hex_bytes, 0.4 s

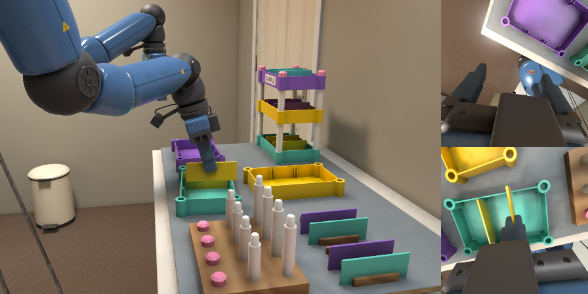R -24 290 807, 26 97 2, 8 0 -100, 3. L -198 177 1138, 0 100 0, 46 0 -89, 94. Base. Camera 394, 0 29 96, 100 0 0

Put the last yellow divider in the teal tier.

78A7ED829800800800FFF800800800800800800000800800800
